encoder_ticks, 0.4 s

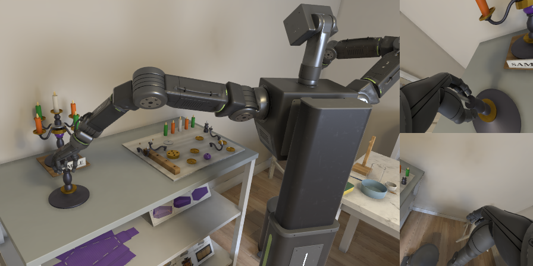R joints -10 128 16 118 99 -47 46, 483 -300 1184, 0 0 -100, 100 0 0, 81, tips 13 -10 103, 18 89 104, 3 90 105, -11 90 102, -24 88 86. L joints 39 110 -87 80 68 -34 87, 197 776 937, 0 0 -100, -3 -100 0, 29, tips 12 -18 105, 21 -60 106, 5 -60 106, -8 -33 55, -18 -33 49. Torso joints 768. Base. Camera -803 594 1543, 87 -25 -42, -24 -97 9
1940,3505,2225,3395,3173,1519,2568,81,13,-10,103,18,89,104,3,90,105,-11,90,102,-24,88,86,2490,3303,1054,2962,2825,1659,3042,29,12,-18,105,21,-60,106,5,-60,106,-8,-33,55,-18,-33,49,768,0,0,2048

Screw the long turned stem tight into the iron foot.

1939,3506,2226,3394,3173,1519,2569,81,13,-10,103,18,89,104,3,90,105,-11,90,102,-24,88,86,2492,3224,1140,2885,2858,1373,3265,27,12,-21,105,20,-59,105,5,-58,106,-8,-33,56,-18,-33,50,768,0,0,2048
